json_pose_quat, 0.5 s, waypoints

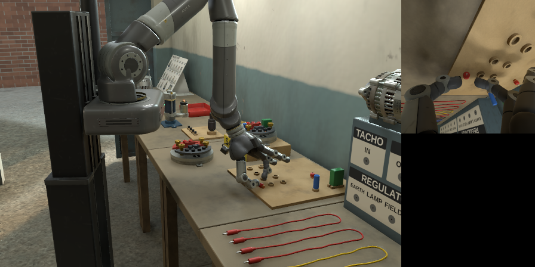R 481 48 833, 44 -16 -88, 69 69 22, 24, tips 0 -24 158, 30 124 158, 0 23 160, -30 125 157. Base. Camera 256 -1108 1353, 2 96 -29, 100 -3 -1
{"arm": {"position": [0.481, 0.048, 0.833], "rotation": [0.241, 0.396, 0.886, 0.019], "gripper": 0.024, "thumb": [0.000, -0.024, 0.158], "index": [0.030, 0.124, 0.158], "middle": [0.000, 0.023, 0.160], "ring": [-0.030, 0.125, 0.157]}, "base": [0.000, 0.000, 0.000]}

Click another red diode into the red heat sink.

{"arm": {"position": [0.481, 0.049, 0.821], "rotation": [0.241, 0.395, 0.886, 0.020], "gripper": 0.015, "thumb": [0.000, -0.019, 0.158], "middle": [0.000, 0.018, 0.160]}}
